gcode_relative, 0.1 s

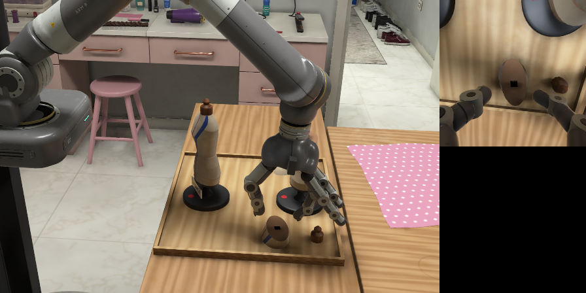R 651 -141 82, -9 0 -100, 100 4 -9, 59, tips 0 -43 176, 30 125 157, 0 40 178, -30 122 159. Camera 615 -1106 722, -9 88 -46, 99 10 1

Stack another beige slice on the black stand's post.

G91 G1 X-0.2 Y-0.1 Z-6.7 A0.0 B0.5 C0.0 S59.3
